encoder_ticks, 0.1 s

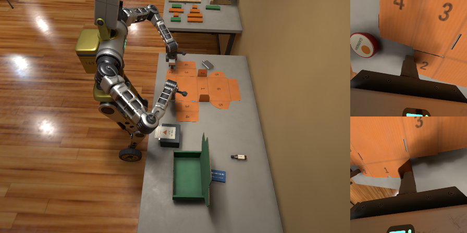R joints 60 46 -87 116 71 -63 71, 352 -84 63, 1 36 -93, -3 -93 -36, 0. L joints 62 53 -94 110 60 -78 62, 364 239 13, 0 12 -99, -3 -99 -12, 0. Torso joints 437. Base. Camera 348 -908 1117, 2 54 -84, 100 -2 1
2736,2573,1059,3370,2852,1335,2854,0,2748,2648,984,3305,2736,1158,2748,0,437,0,0,2048

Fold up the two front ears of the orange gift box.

2696,2526,1056,3325,2821,1388,2853,0,2745,2644,984,3301,2737,1165,2747,0,437,0,0,2048
